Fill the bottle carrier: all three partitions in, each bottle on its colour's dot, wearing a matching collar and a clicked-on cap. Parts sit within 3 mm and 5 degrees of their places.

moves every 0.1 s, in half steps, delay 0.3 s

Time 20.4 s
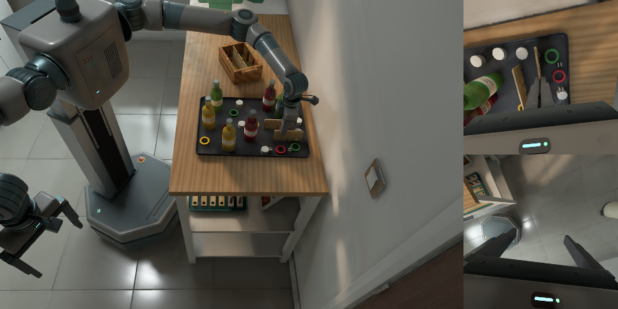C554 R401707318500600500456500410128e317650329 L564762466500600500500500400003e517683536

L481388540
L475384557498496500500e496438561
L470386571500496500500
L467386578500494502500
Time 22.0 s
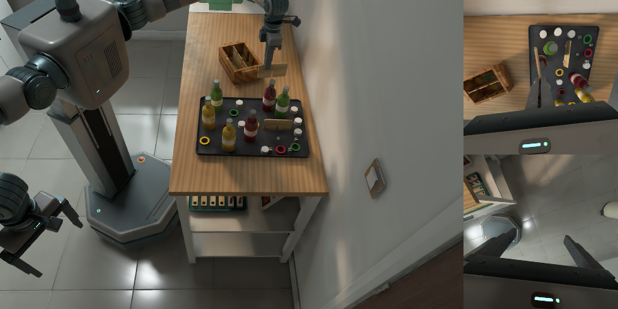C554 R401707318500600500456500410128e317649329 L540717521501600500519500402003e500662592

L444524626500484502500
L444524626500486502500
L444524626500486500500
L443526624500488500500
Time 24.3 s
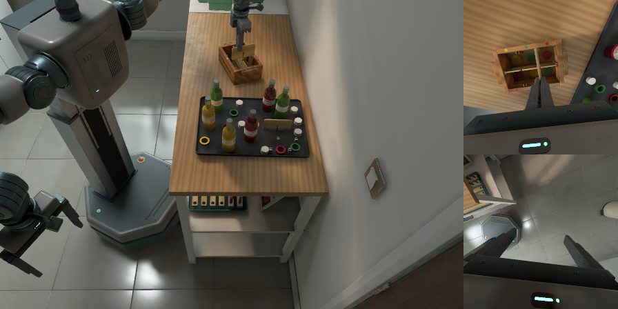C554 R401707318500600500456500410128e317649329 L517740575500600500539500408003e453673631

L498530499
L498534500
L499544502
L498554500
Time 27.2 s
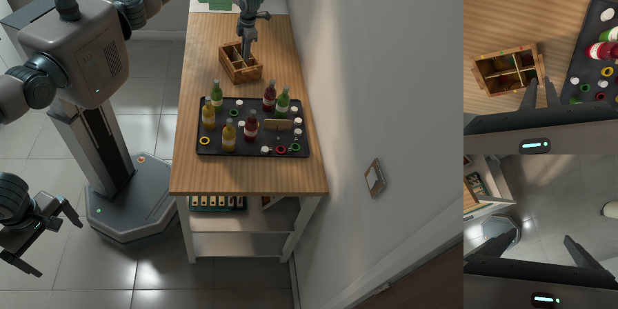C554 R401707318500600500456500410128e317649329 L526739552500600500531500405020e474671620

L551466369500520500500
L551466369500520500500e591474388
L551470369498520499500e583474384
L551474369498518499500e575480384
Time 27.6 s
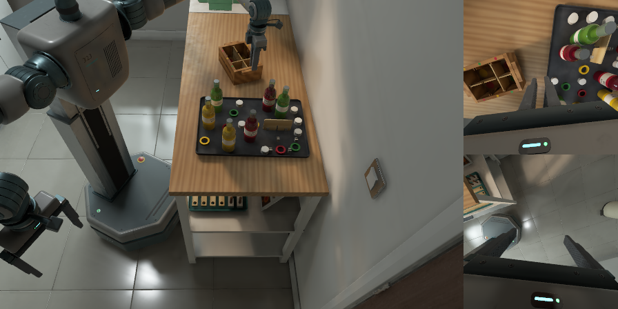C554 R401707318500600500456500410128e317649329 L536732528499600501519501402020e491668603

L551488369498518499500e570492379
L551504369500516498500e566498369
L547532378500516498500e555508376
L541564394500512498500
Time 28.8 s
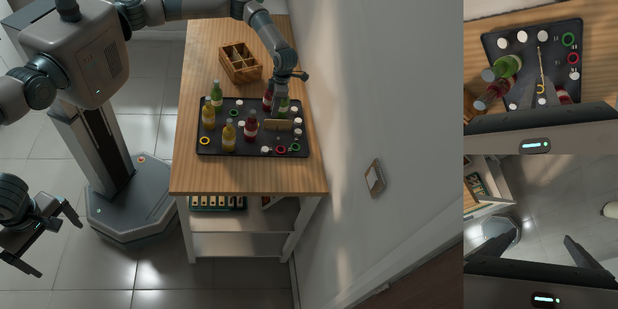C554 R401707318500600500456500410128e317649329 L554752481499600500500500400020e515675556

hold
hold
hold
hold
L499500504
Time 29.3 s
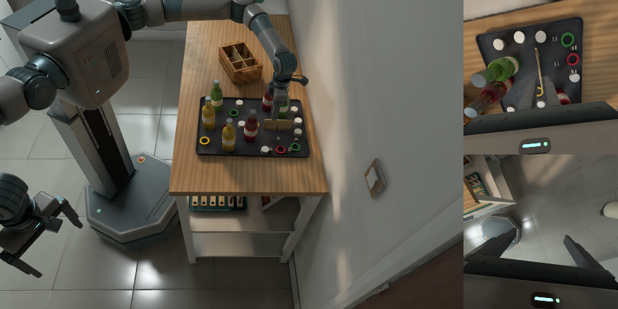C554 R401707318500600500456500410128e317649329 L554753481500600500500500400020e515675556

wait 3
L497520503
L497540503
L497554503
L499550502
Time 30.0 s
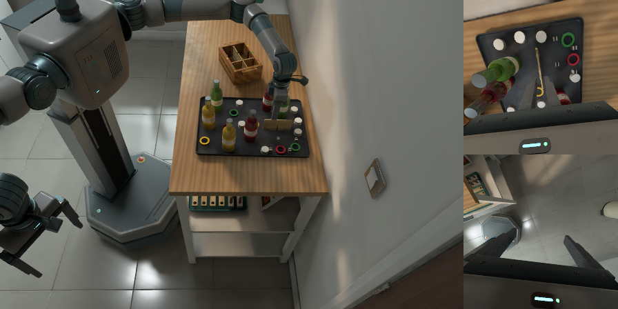C554 R401707318500600500456500410128e317649329 L554753481500600500500500400020e515676556

L499534502
hold
hold
L499500502500500498480
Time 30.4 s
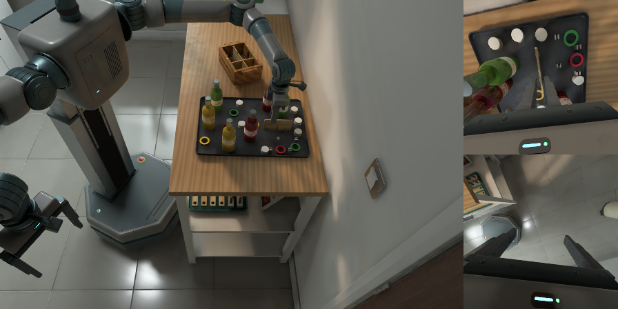C554 R401707318500600500456500410128e317649329 L554762481499600500500500400020e515680555

hold
hold
hold
L500496502
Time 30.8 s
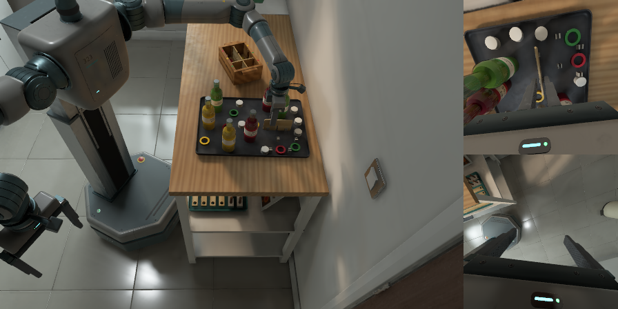C554 R401707318500600500456500410128e317649329 L554763481500600500500500400003e515680555

L500476502
L500450502
L499412502
L497386503
L497368505e499436504
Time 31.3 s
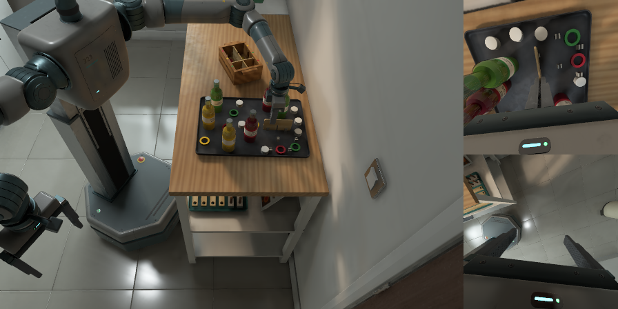C554 R401707318500600500456500410128e317649329 L554761481500600500500500400003e515679556

L496358507e499432502
L493356516e496430507
L487362530500498502500e489434523
L475384559500496502500
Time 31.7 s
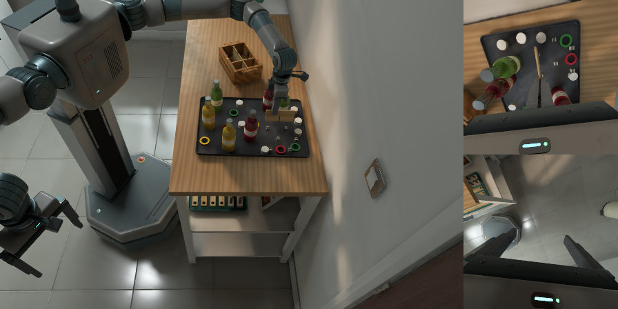C554 R401707318500600500456500410128e317649329 L554743481501600500500500400003e515669558

L464410591500492502500
L453446616500490500500
L447474632500488500500
L444492637500488502500
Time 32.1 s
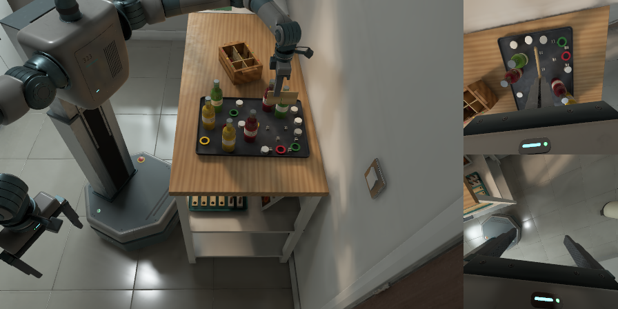C554 R401707317500600500456500410128e317649329 L551721487501600500501500400003e512660565

L444500639500486502500
L444506637500484502500
L444512637500484502500
L444516637500482502500
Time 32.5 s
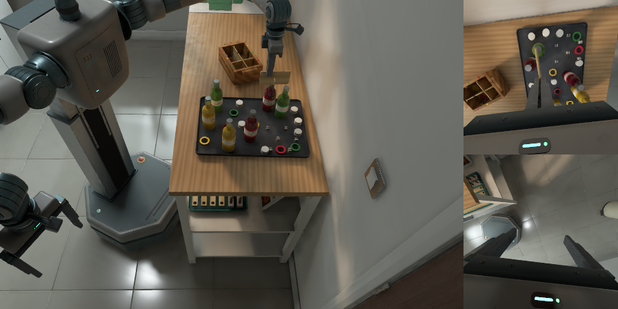C554 R401707318500600500456500410128e317649329 L543716508501600500508500400003e503660586

L444518637500482502500
L444520637500482502500
L443520635500484502500
L443520635500484500500
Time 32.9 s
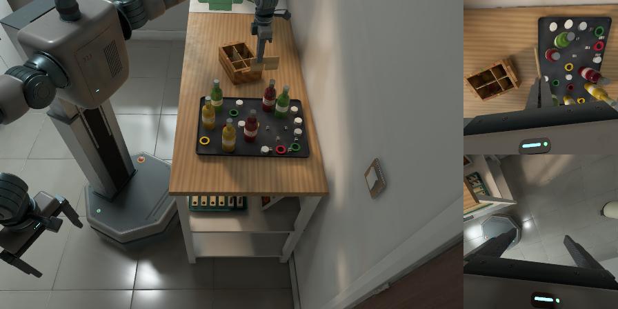C554 R401707318500600500456500410128e317649329 L534718531501600500517500402003e489664606

L443518635500484500500
L443520635500484500500
L443520635502486501500
Re502498500 L445524632502488501500e386530558
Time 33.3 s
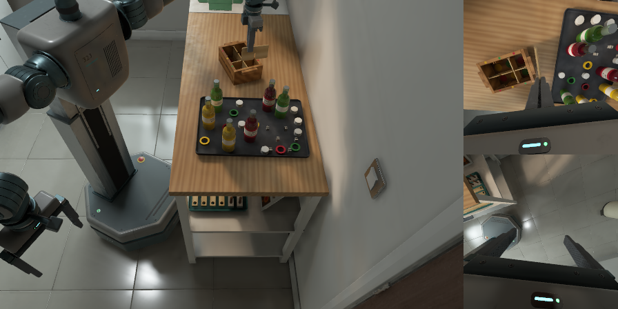C554 R401707318500600500456500410128e317649329 L524722556501600499528499404003e471669622

L448532627502488501500
L454552608
L463572585500494500500
L476574555
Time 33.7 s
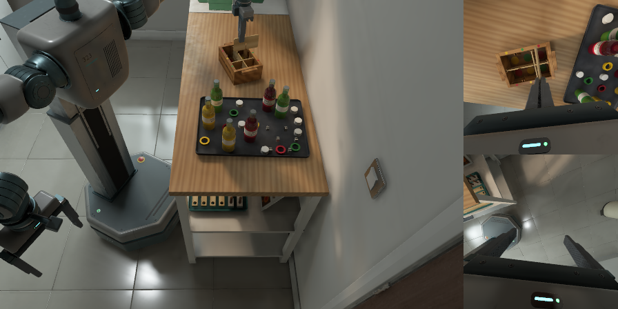C554 R401707318500600500456500410128e317649329 L515726578500600500536500407003e451674632

L487562530
L495538512
hold
hold
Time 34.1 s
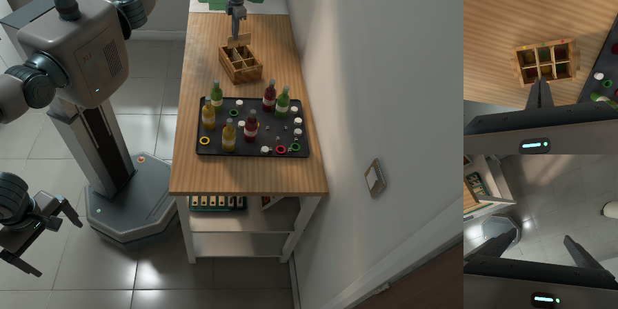C554 R401707318500600500456500410128e317649329 L511738590500600499538500407003e440676636

hold
hold
hold
hold
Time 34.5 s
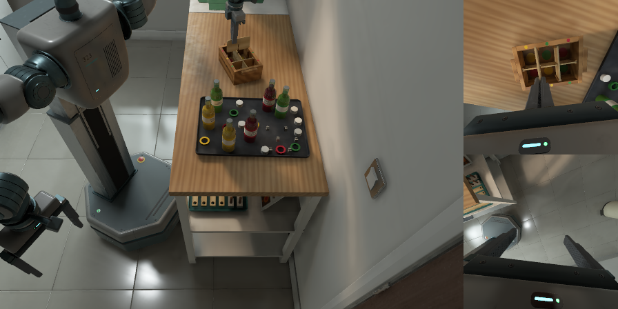C554 R401707318500600500456500410128e317649329 L511740590500600500538500408003e439676636

L500498498
L499498496
hold
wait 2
L496510501
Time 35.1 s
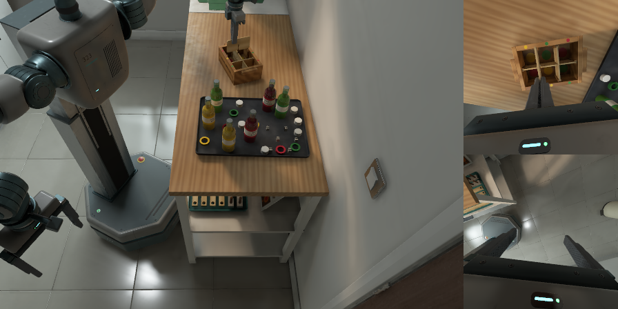C554 R401707318500600500456500410128e317649329 L511740590500600500538500408003e440676636

L496522501
L496530501
L496534501
L498542500e500504500
L498554500e502506500
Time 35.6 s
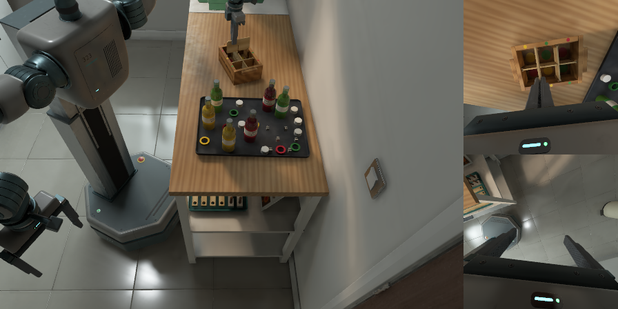C554 R401707318500600500456500410128e317649329 L511743589500600500538500407003e440676636

L498564500e509506496
L498568500e508500498
L498558500e508498498
L498544500e506498499
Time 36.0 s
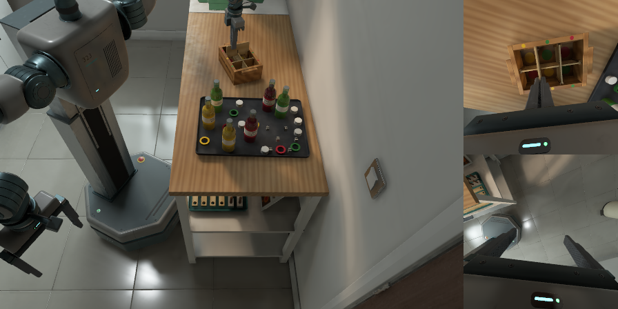C554 R401707318500600500456500410128e317649329 L510752589500600500538500408003e440676636

L498524500e502502500
hold
hold
hold
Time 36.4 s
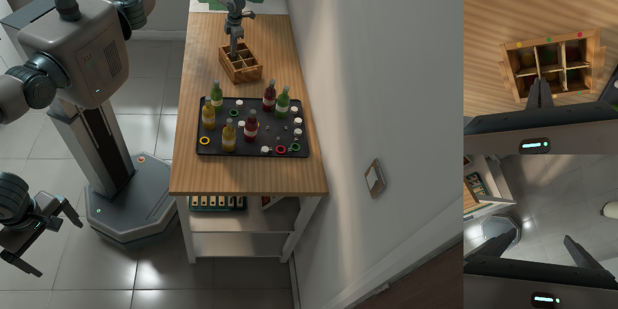C554 R401707318500600500456500410128e317649329 L510760589500600500538500408003e441676636

hold
L498500500500500500511
hold
hold
hold
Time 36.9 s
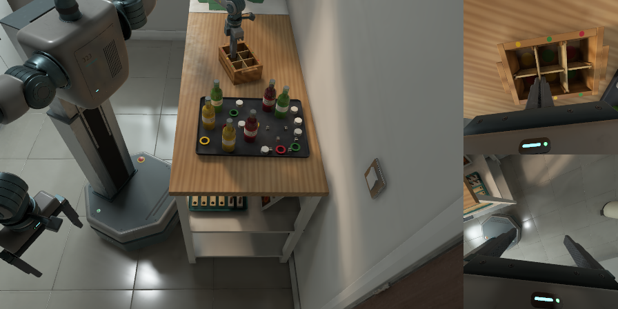C554 R401707318500600500456500410128e317649329 L510761589500600500538500408003e441676636

L498486500
L498464500
L498436492500500500528
L498408476
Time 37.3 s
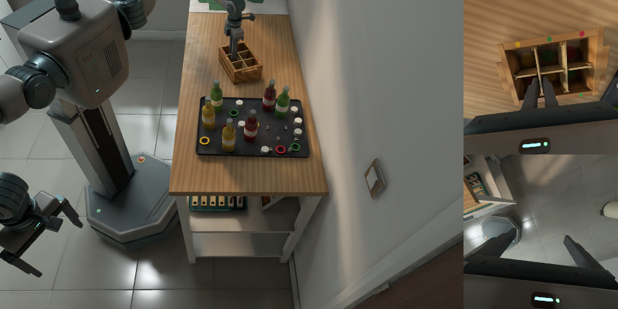C554 R401707318500600500456500410128e317649329 L510760589500600500538500408014e441676636

L498402447
L498414412
L495436384500502500500
L495456368
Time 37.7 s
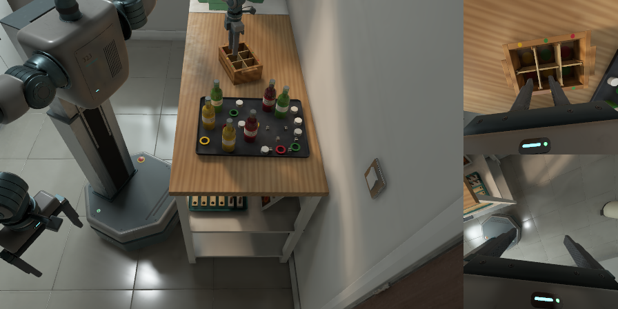C554 R401707318500600500456500410128e317649329 L510748586500600500538500408042e441676636

L494466362500504500500
L495470359
L493472358
Re500500500 L493472358499504502500e620474424
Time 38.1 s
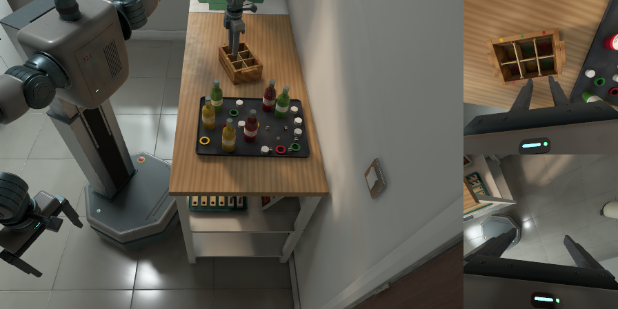C554 R401707318500600500456500410128e317649329 L510738562501600500537500407042e455673631

L493472358
L495470359500504500500
L495470359500504500500
L495470359
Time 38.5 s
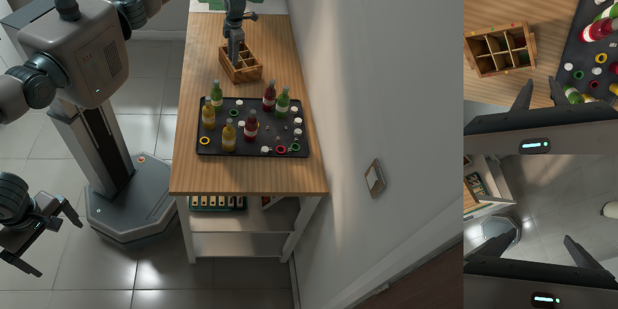C554 R401707318500600500456500410128e317649329 L509734541500600500535500406042e475669619

L493472358498504500500
L493472358498504500500e592464377
L493472358498504500500
L495470359498504499500
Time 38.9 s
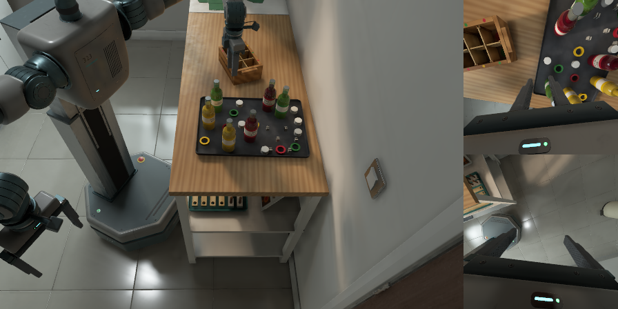C554 R401707318500600500456500410128e317649329 L509730518500600501534501406042e493664601

L495470359498504499500
L495470359
L494472360498504500500e548472357
L494474360e539474353
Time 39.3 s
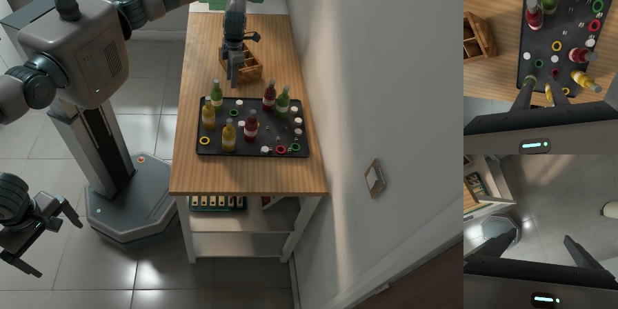C554 R401707318500600500456500410128e317649329 L508724490500600501531500405042e507658578

L495488366e530484359
L495510376498502499500e523498371
L496528398
L497534425
